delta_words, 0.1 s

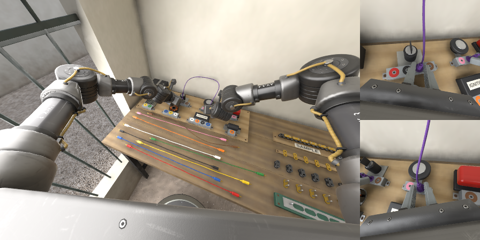R 182 523 511, 1 67 74, 100 0 -1, 21. L 10 523 583, 52 67 53, 71 0 -70, 21. Base. Camera 577, 0 78 63, 100 0 0

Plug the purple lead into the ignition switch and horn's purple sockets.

R near 1 tipaway 0 open 5 L left 1 near 1 tipaway 0 open 2 B500500500
